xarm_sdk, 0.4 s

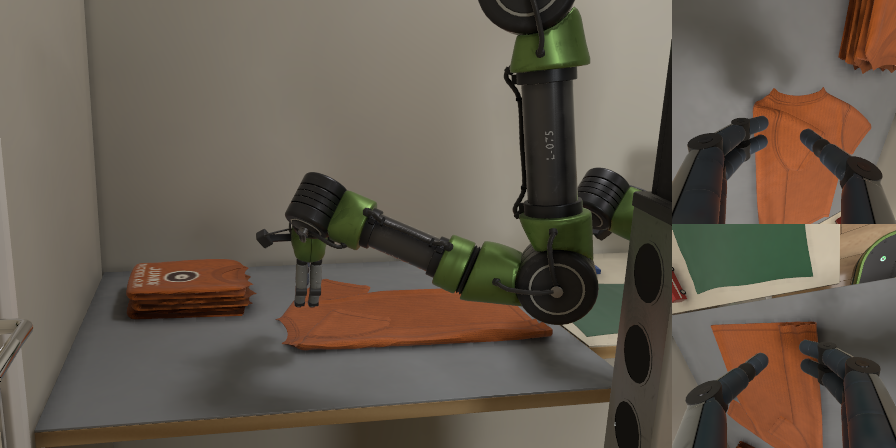R 384 66 911, 37 7 -93, -92 -10 -37, 34, tips 0 -26 145, 12 25 146, -12 25 147. L 309 501 911, 37 7 -93, 92 10 38, 34, tips 0 26 146, 12 -25 147, -12 -25 147. Base. Camera -813 463 1307, 97 -1 -24, -1 -100 2
right.set_servo_cartesian([383.9, 66.0, 911.3, -158.0, 1.6, -83.2])
right.set_gripper_position(228)
right.move_thumb(0.0, -25.9, 145.5)
right.move_index(11.5, 25.0, 146.5)
right.move_middle(-11.5, 25.3, 146.7)
left.set_servo_cartesian([308.6, 500.9, 910.8, 157.9, -1.5, 96.5])
left.set_gripper_position(231)
left.move_thumb(0.0, 26.3, 145.6)
left.move_index(11.5, -25.1, 146.5)
left.move_middle(-11.5, -25.1, 146.7)
base.move(0.0, 0.0, 0.0)

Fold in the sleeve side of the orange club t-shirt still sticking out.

right.set_servo_cartesian([415.8, 70.5, 910.2, -161.4, 1.5, -83.6])
right.set_gripper_position(218)
right.move_thumb(0.0, -24.9, 145.5)
right.move_index(11.5, 24.8, 146.5)
right.move_middle(-11.5, 25.1, 146.7)
left.set_servo_cartesian([353.2, 499.9, 910.1, 161.3, -1.5, 96.5])
left.set_gripper_position(221)
left.move_thumb(0.0, 26.2, 145.7)
left.move_index(11.5, -24.6, 146.5)
left.move_middle(-11.5, -24.5, 146.7)
base.move(-0.1, 0.0, 0.0)
